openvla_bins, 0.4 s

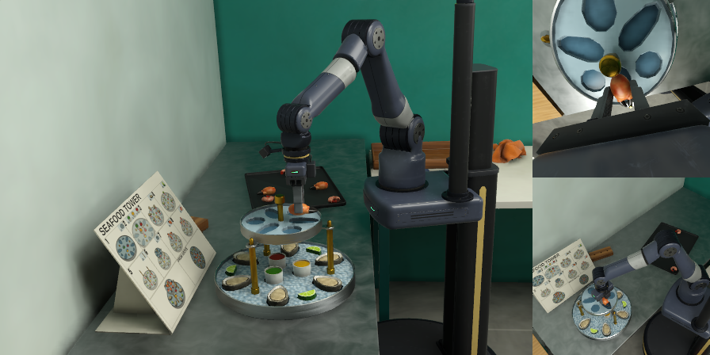R 83 70 1480, 7 95 31, 14 -32 94, 33. Base. Camera 761, -7 -95 -32

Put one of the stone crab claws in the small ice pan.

128 132 130 128 128 128 65 128 128 128
